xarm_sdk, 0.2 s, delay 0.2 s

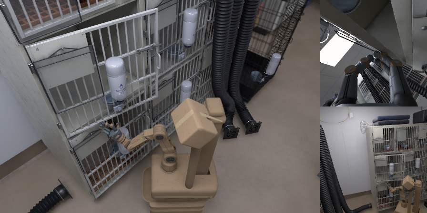R 436 -16 937, 59 -8 80, 79 -11 -60, 0, tips 0 -8 123, 10 6 123, -10 7 123. Camera 146 831 1973, -2 -69 -73, -100 2 0
arm.set_servo_cartesian([435.7, -15.9, 937.0, -36.8, 0.1, -97.9])
arm.set_gripper_position(0)
arm.move_thumb(0.0, -7.7, 122.6)
arm.move_index(9.7, 5.7, 122.6)
arm.move_middle(-9.7, 6.7, 122.9)

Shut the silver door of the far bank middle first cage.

arm.set_servo_cartesian([435.3, -35.8, 937.0, -38.9, 0.1, -102.6])
arm.set_gripper_position(1)
arm.move_thumb(0.0, -7.9, 122.2)
arm.move_index(9.7, 6.8, 122.8)
arm.move_middle(-9.7, 6.8, 122.8)
